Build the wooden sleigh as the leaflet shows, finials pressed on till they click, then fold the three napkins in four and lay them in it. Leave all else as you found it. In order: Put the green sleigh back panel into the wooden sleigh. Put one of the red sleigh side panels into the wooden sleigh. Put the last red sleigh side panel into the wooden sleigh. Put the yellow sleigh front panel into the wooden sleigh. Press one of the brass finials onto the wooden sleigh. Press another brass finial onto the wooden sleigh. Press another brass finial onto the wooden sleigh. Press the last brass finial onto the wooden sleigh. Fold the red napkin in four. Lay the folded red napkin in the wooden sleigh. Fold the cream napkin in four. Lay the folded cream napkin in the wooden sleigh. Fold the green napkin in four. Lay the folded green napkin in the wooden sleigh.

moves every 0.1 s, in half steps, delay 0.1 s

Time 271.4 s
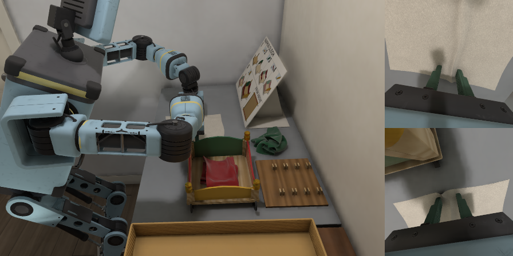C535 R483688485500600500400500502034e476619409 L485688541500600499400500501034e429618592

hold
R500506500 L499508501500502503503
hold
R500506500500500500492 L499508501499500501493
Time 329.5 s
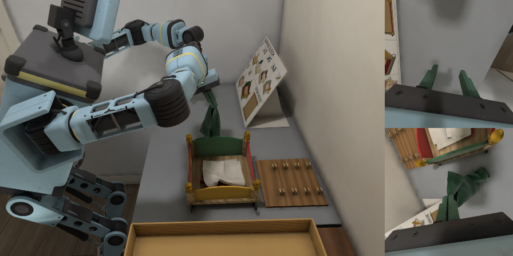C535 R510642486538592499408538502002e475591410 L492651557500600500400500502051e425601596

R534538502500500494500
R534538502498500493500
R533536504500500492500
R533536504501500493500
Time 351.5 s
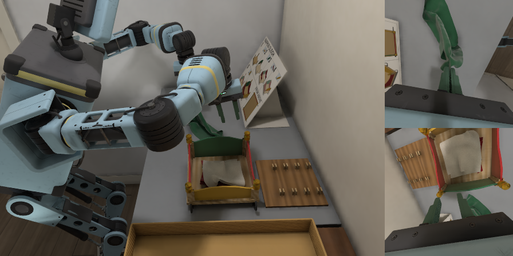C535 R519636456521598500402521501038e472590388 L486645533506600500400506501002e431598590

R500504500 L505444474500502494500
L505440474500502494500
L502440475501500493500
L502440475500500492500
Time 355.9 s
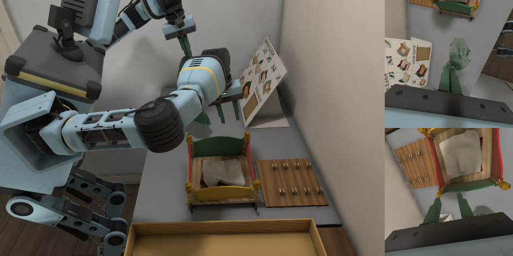C535 R519636456521598500402521501038e472591388 L488600514525597500403525502002e435575574

hold
hold
hold
hold
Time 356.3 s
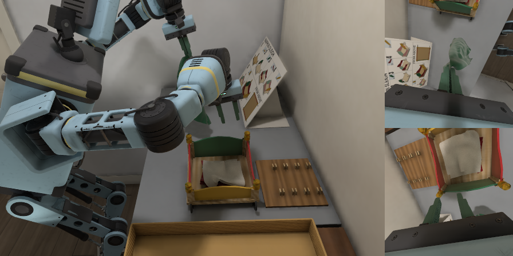C535 R519636456521598500402521501038e472591388 L488600514525597500403525502002e435575574

hold
hold
hold
hold
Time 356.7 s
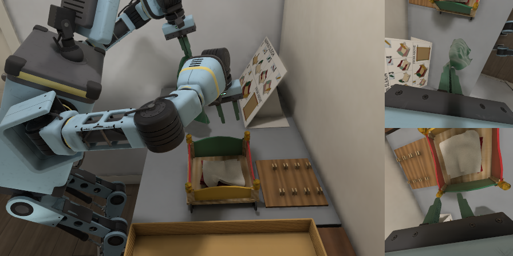C535 R519636456521598500402521501038e472591388 L488600514525597500403525502002e435575574

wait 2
R496500504503500500500 L500500503500496500500
R492498509507500501500 L500498506497490500500
R487498516511500503500 L499498510494484500500
R485498521517498503503 L497498511494480500500
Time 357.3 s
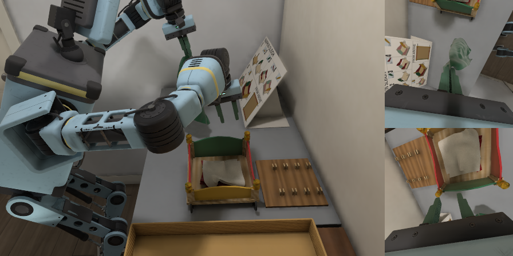C535 R518636457520598503402520502038e472592387 L488600514525597500403524496002e435575575

R482498524520498503500 L497498514494476500500
R479496524521500504500 L497498514493474499500
R478494526520500505500 L497498514493474499500
R478496526520498505500 L496498516494474500500
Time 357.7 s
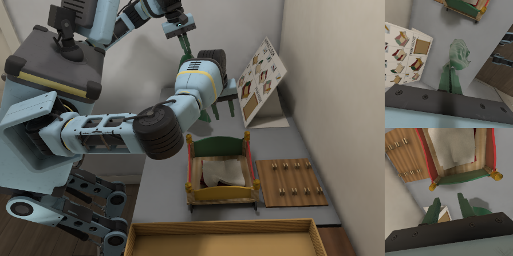C535 R514635462518597517402517504041e471595383 L487599517525597499406524478002e433575577

R479496527521498504500 L496498516494474500500
R481496526520500503503 L497498514492474500500
R479496524520500503500 L497496514492474500500e487494513
R478498526521498504500 L496498516494474500500
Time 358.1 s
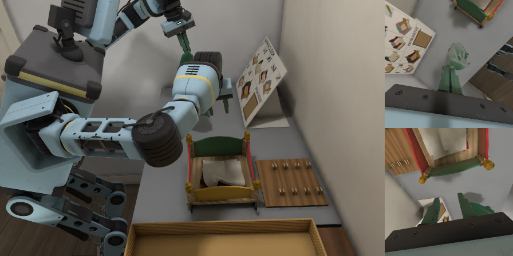C535 R510634468515594531401514506044e470598380 L486599521525597499412522459002e431575580

R479496527521498504500 L496498516494474500500
R479496527520498503500 L497498514493474499500
R478496529520498503500 L499496516493474499500
R479498527521498504503 L496496516494474500500
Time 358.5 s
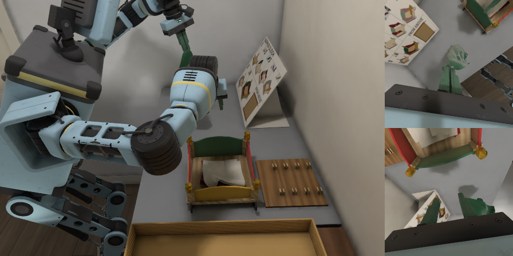C535 R505633474512588545401511506044e470601378 L486598524526597499421520442002e429575582

R479498527521498504500 L497498514493474502500
R478498529520498503500 L497500514492474500500
R476498530521498501500 L496498516493474499500
R476498530521498501500e496516490 L496498516494474500500
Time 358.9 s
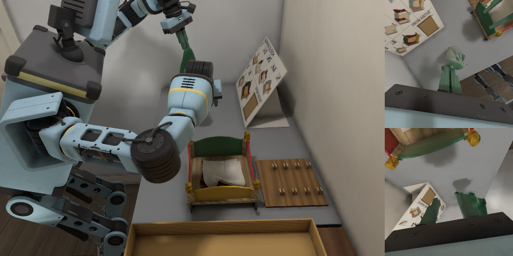C535 R500633480510581558400508506047e469606376 L485598527526597499434517426002e427575584

R478498529520498503500e496512490 L497498514494474500500
R478500529520498503500 L499498516493474499500
R478500529523498503500 L497498517493474499500
R478498529521496501500 L496498516492474500500
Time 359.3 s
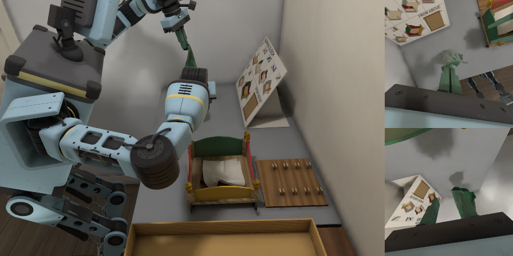C535 R495633486508571570400505506047e468609374 L484597530527596499450513414002e426575587

R478500529520496503500 L496498513493474502500
R476500530520498503503 L497498514494474500500e486492509
R476498530521498501500 L497498514494474500500e486492509
R476498530521498501500 L496496516493474499500
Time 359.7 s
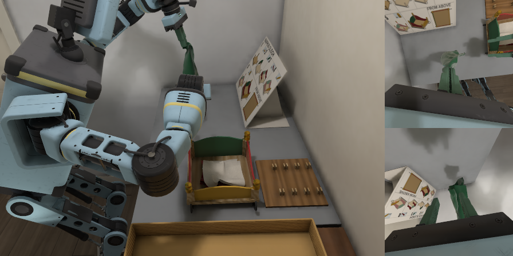C535 R490633492505560580400503504050e468614374 L484597534527596500468509406002e423574589

R478498529521498501500 L497496514493474499500
R478500529520498503500 L499498516493474499500
R478500526520498503500 L497498514494476500500
R479498524518496501500 L496498513494478500500
